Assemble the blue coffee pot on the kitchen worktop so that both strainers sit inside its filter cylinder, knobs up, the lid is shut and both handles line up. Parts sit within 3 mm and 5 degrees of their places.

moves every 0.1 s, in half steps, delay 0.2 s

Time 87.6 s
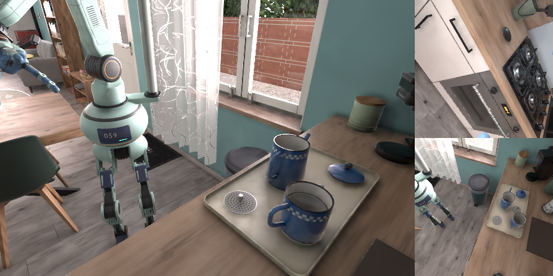C529 R379543404564552444460460418142t500418647i571541647m429541647e379464501

hold
B503501502
B511503509
B522505517
B533508526
B543510533
B552513540
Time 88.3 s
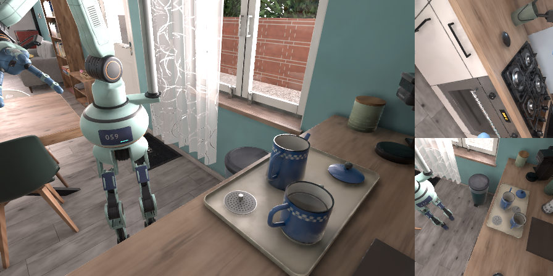C529 R386542399566551446463460416142t500418647i571541647m429541647e382464497

B557515545
B561516548
B563517550
B564517550
B562517549
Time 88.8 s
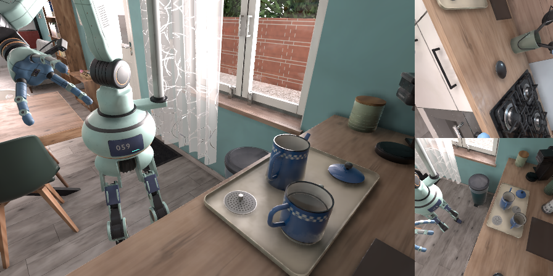C529 R422543375574552457477460411142t500418647i571541647m429541647e401464473

B558516546
B553514542
B546512536
B538509530
B528507522
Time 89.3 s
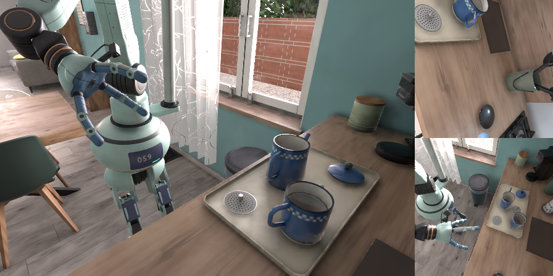C529 R466543356580552471493460409142t500418647i571541647m429541647e428464449

B517504514
hold
hold
hold
hold
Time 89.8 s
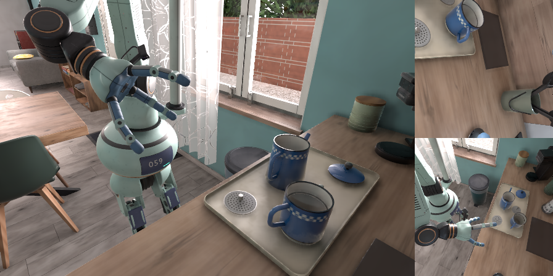C529 R481543352582552476498460408142t500418647i571541647m429541647e440464440

hold
hold
hold
R503500500
R523496499503504505500
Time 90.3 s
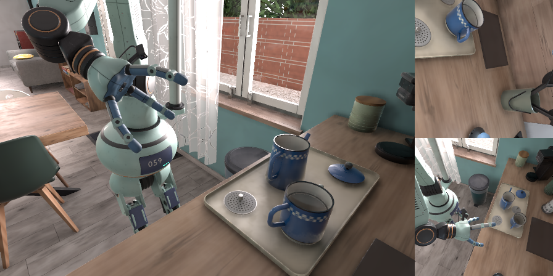C529 R480543352582552476498460408142t500418647i571541647m429541647e440464441

R548494497509508511500
R565492496514514518500
R573490493517518520500
R575490491517520520500
R572492488515522519500
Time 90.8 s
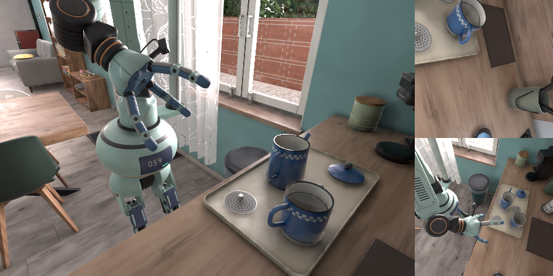C529 R491542352575561474495467406142t500418647i571541647m429541647e442463444

R569496486515524519500
R563502486515524516500
R563506486514526515500
R560510486512528513500
R560514486511528512500
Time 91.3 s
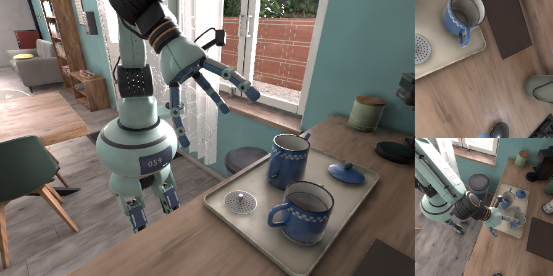C529 R509542348557577471479479404142t500418647i571541647m429541647e445463445

R559518488508530512500
R562524491506532511500
R560526492503532508500
R561530495502532507500
R562534499500532506500
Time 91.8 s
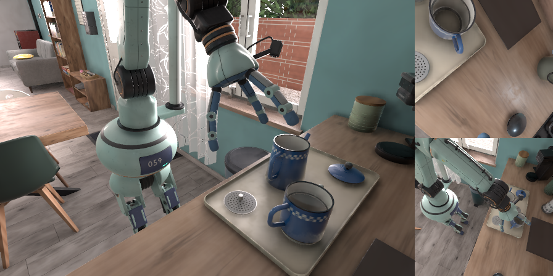C529 R526547345538585464456483412142t500418647i571541647m429541647e453466437

R564536500496532504500
R562538502493532505500
R560540505492532503500
R558542506490532502500
R554546508487530502500
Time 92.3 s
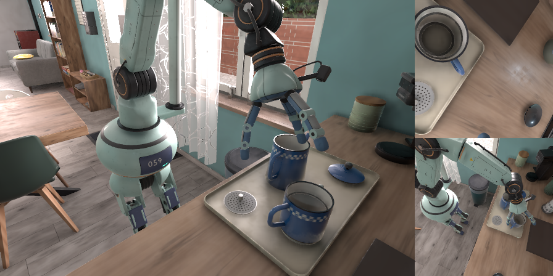C529 R542556345521586454433478429142t500418647i571541647m429541647e466472430

R550548507486528501500
R546550506484528500500
R539550505483526501500
R526542501486520501500
R516530500490514499500
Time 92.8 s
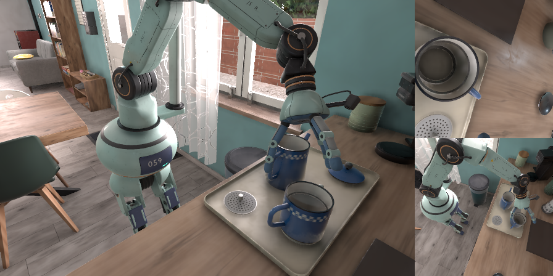C529 R555569347506580440417470453142t500418647i571541647m429541647e483481427

R508518499493508499500
R503508500496504499500
R500502500
hold
hold
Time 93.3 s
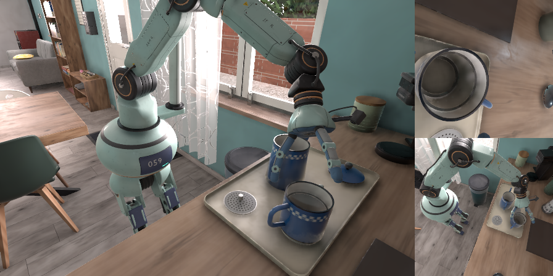C529 R558575347500575434413468463142t500418647i571541647m429541647e491488426

R502518491
R505538486
R505556483
R500560484
R498544490
R498522496500500500500
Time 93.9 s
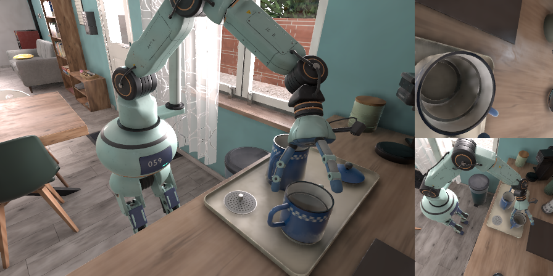C529 R559582344500575434413468463142t500418647i571541647m429541647e494491423

hold
R500502500
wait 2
Rt500503499m502499499
Rt500505501m510494503
Rt500507502m511494503
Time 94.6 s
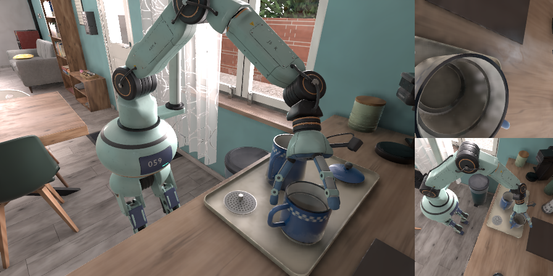C529 R559588343500575434413468463142t500418647i571541647m429541647e495494421

Rt500509502m512493503
Rm509495501
Rt500505500m507496500
Rt500506500m507496500
Rt500506500m508495500
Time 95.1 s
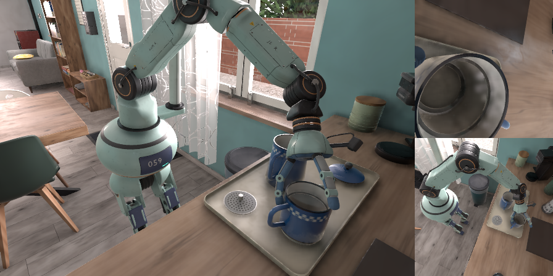C529 R559588343500575434413468463130t500429649i571541647m442533650e495494421

Rt500507500m509495500
Rt500508500m509494500
Rt500510500
Rt500513501m508493500
Rt500515501
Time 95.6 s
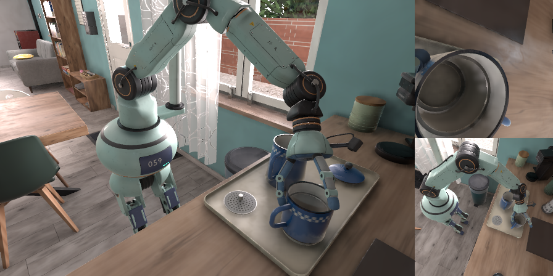C529 R559588343500575434413468463124t500433648i571541647m448532649e495494421

Rt500518501
Rt500518501
hold
hold
R500486503
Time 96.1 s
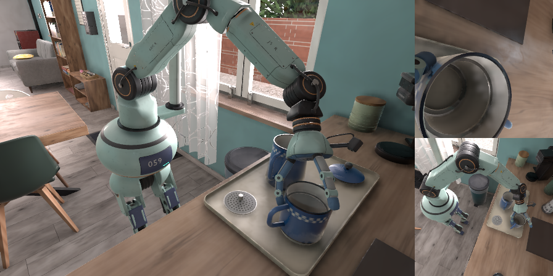C529 R559588343500575434413468463122t500439649i571541647m446536648e495494421

R500470506
R501450511500494503500
R503434521502490504500
R503420532502486504500
R505410542502484504500
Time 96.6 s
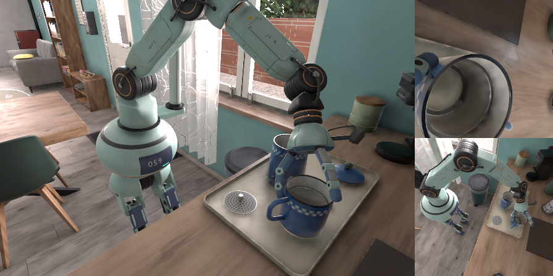C529 R559582344500575434414467462122t500441649i571541647m445537648e493491423

R506410551502482504500
R509416559500480506500
R513426570500480506500
R515440580502480507500
R515454588500480506500
